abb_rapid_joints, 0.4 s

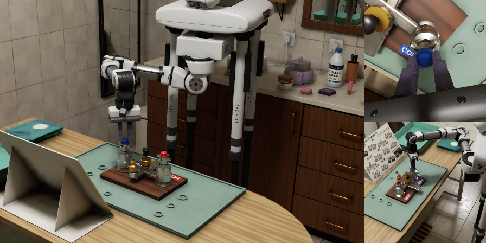R joints 77 96 -79 116 -79 97 4, 650 -139 158, 0 0 -100, 58 -82 0, 21. Torso joints 606. Base. Camera 2271 661 935, -88 -31 -36, -35 94 3
MoveAbsJ [77.2,96.4,-79.5,115.6,-79.4,96.6,4.2], vmax, fine, tool0;
g_MoveTo 21.2;
Set_torso [606.2];
Set_base [0.0,0.0,0.0];

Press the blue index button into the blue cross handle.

g_MoveTo 34.2;
